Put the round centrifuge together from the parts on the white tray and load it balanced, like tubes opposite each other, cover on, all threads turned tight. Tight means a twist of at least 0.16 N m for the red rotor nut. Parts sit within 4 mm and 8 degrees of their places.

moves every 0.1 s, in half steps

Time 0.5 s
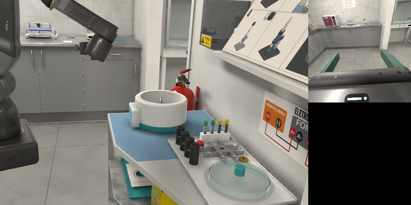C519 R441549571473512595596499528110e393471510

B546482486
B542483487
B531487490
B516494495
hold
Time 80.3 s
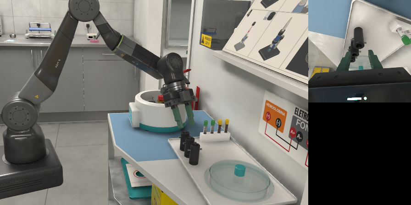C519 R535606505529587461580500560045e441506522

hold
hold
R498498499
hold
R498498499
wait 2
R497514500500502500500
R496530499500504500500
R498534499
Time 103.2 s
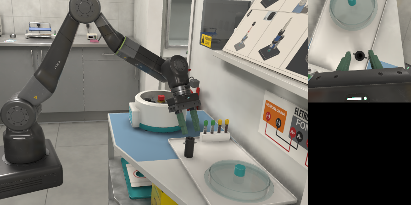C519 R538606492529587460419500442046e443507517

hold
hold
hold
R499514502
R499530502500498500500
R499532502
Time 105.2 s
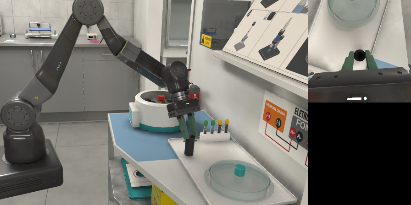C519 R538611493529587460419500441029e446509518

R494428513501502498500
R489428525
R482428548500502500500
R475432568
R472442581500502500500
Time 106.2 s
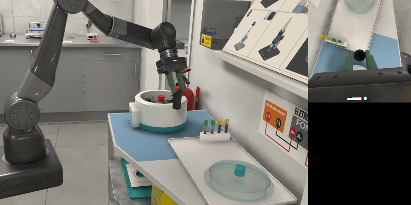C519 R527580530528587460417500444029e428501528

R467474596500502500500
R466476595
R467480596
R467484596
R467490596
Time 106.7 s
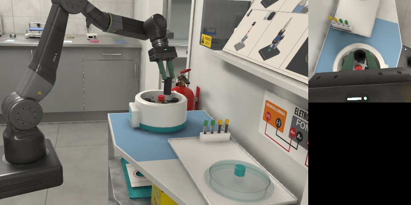C519 R518575557528587459417500444029e424502537

R469494597
R469502597500498500500
R470512593
R474530576502498501500
R481542555
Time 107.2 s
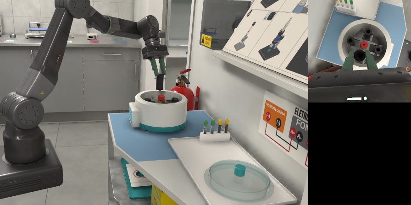C519 R511580581528587459418499443029e425506549

R489544528
R495538509501500498500
R498522499
hold
R498498496
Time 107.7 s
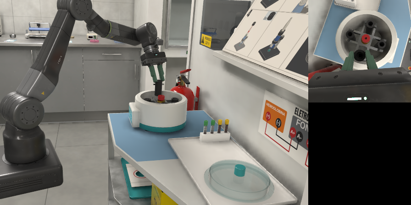C519 R510586584528587460418500443029e426508553

hold
hold
R500502497
R500508497
R500510497
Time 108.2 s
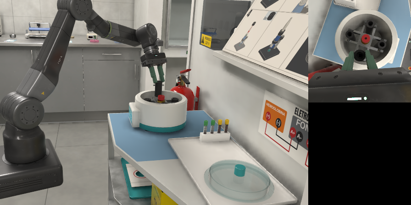C519 R510588584528587460418500443029e426508553

R498508496
R498508496
R500510497
R500510497
R498510499
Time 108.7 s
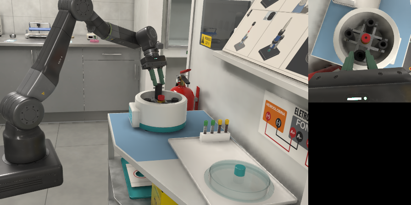C519 R511591583528587460418500443029e426509553

R498510499
R498510499
R500510497
R500510497
R498508499
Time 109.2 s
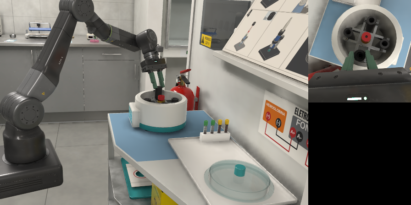C519 R511594583528587460418500443029e427509554

R498508499
R498510499
R498510499
R498508499
R498508499
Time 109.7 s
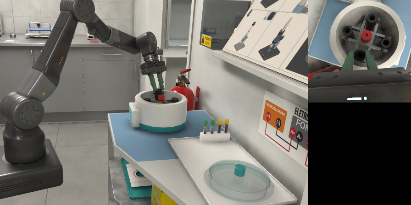C519 R511597583528587460418500443029e428510555

R500510497
R498510496
R497510497
R498508499
R500510500
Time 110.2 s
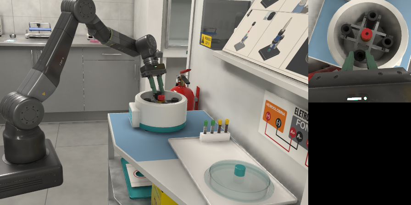C519 R510600583528587460418500443029e428511555

R500510497
R498510499
R498508499
R498508499
R500506497
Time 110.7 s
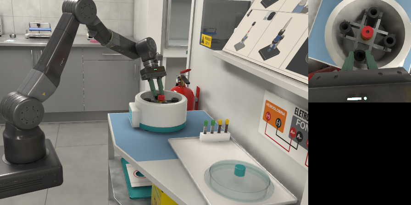C519 R511603583528587460418500443029e429512556

hold
hold
R500500497500500500510
R500498497500500500509
hold
hold
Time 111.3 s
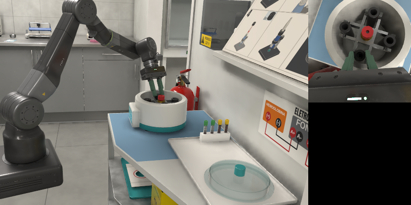C519 R511603583528587460418500443032e429512556

hold
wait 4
R498498496
hold
hold
hold
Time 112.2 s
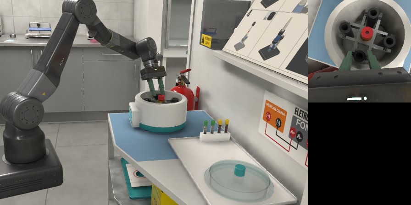C519 R511603583528587460418500443038e429512556

R502474494500496500500
R509448487502492501500
R527444463503486503500
R547456440502478504497
R560470425503472505500
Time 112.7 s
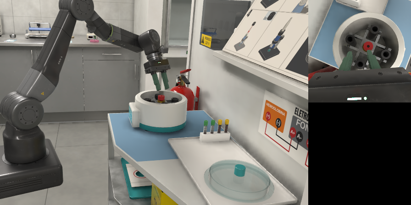C519 R515594578530588463423500437038e428508549

R564478420505466504500
R561486423504462501496
R559492429503462500496
R556498432501462498500
R555500434501462498500
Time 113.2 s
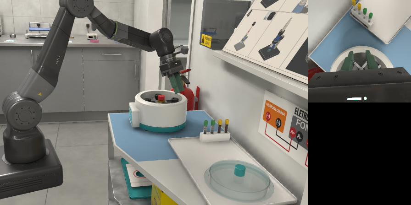C519 R532590558537590477448500415031e431504536

R555500434500462497500
R556504432500462494500
R557510431500462494500
R558516426500462494500
R558526426498466493500
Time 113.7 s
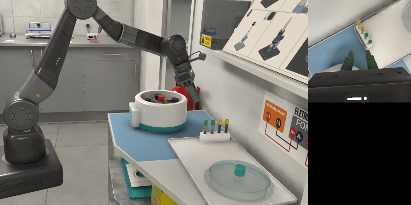C519 R549592537547588494485501401031e438505527

R552536434498470493500
R535540456498478496500
R515540479498488496500
R502526494
R497508500498498499500
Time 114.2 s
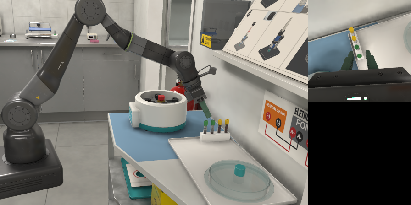C519 R558602526550586501502500400031e446510523

hold
R497496500500500500500
R497500500
R496516502
R495534503
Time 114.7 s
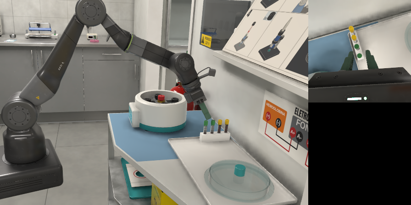C519 R557605527550586501502500400031e446510523

R496538505
R499532502
R497518500
hold
hold
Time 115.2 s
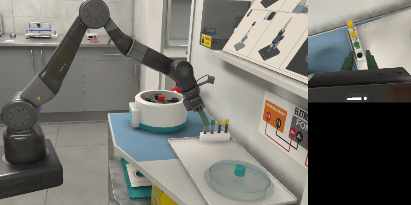C519 R557611527551586501502500400031e449512524

R498498499500500500478
hold
R497498500
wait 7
R499498502
hold
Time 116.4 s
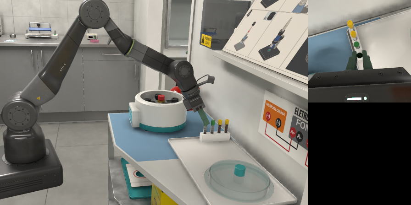C519 R557611527550586501502500400014e449512524

hold
R497498500
hold
R497494500
R497470500
R496444502
R491428511500498500500
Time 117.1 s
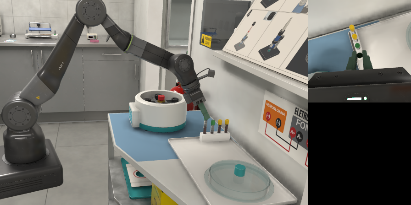C519 R557603527550586501502500400014e446510523

R485424524500496500500
R471424543500492500500
R459426563500488500500
R450434576500486500500
R448442582500484500500
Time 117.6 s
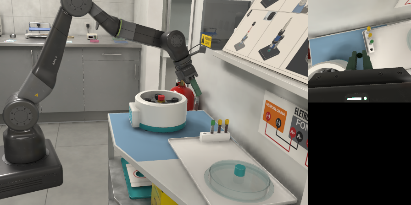C519 R548584543550586506512500401014e434503525

R445448585502484501500
R444454589502482501500
R443464591500482500500
R443476588500482500500
R450494576502484501500
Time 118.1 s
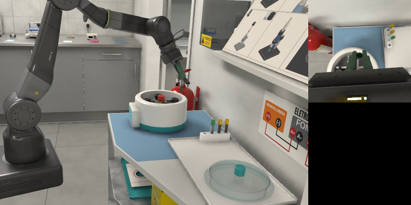C519 R533574567548586514528500404014e422499528

R462512557502486501500
R478528531
R490536512
R497524503
hold
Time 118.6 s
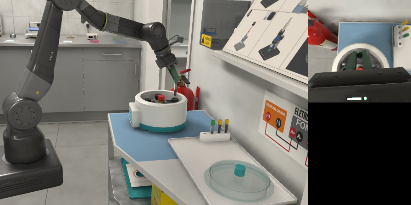C519 R529581573547587516532500405014e421499531

hold
R497498497
hold
R498504499
R498516496
R498528496
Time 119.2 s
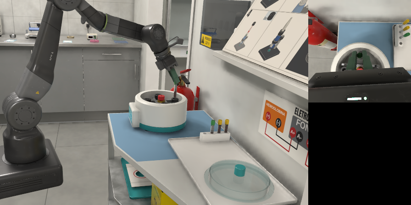C519 R529583573547587516532500405014e422499531

R498536499
R498540499
R498540499
R497538497
R498538499
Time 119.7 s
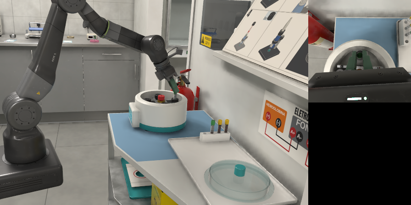C519 R529595573547587516532500405014e425501533

R498534499
R498526499
R496514499
hold
R498500499
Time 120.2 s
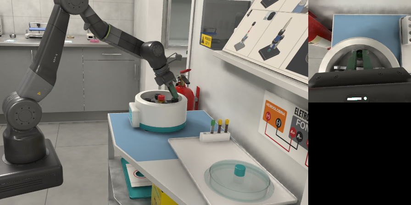C519 R529599573547586516532500405014e427502535

R500500500500498500500
hold
R498500499
hold
R498500499500500500510
R498498499500500500507
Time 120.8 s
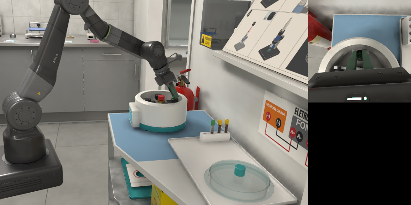C519 R529600573547587517533500406017e427502535

R498498499500500500510
hold
hold
hold
hold
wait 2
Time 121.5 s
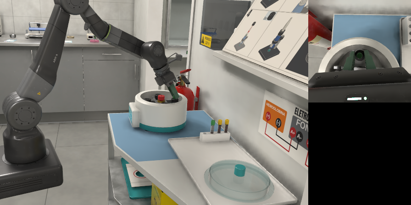C519 R529599573547587517533500406024e427502535

R500470497
R504444493500502497500
R519440472500508497500
R539452449500512497503
R557470431501516496500
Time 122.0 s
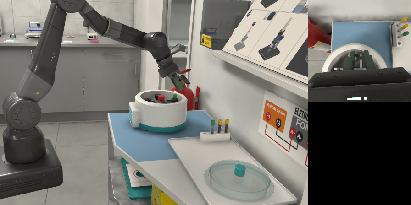C519 R534588567549586514528499404024e425500531

R566484417501518493505
R570496410501518493500
R571504411501518493500
R570514413501518493500
R569524414501518490500
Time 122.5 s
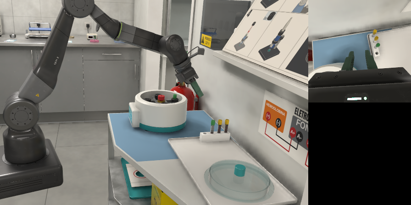C519 R553588544556583506512500401029e436504527

R564536420501516490500
R553546432501512493500
R534550455501508496500
R514546478500504497500
R502528494
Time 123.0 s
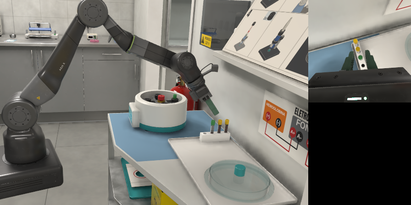C519 R565600528560580501502500400029e448511524

hold
hold
hold
R496516502
R495534503
